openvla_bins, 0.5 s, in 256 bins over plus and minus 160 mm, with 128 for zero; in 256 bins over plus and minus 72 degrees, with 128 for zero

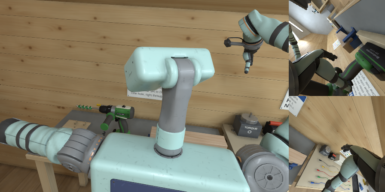R 417 -104 736, 13 93 33, 51 -35 79, 81, tips 13 -31 89, 18 110 90, 4 110 91. L -171 204 970, 32 -39 86, -95 -8 31, 81, tips 13 11 103, 18 -86 105, 3 -89 106. Base. Camera 776, 5 -90 -43

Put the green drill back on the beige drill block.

128 128 128 128 128 128 253 128 128 128 128 128 128 128 128 128 128 129 127 128 128 128 255 128 128 128 128 128 128 128 128 128 128 128 128
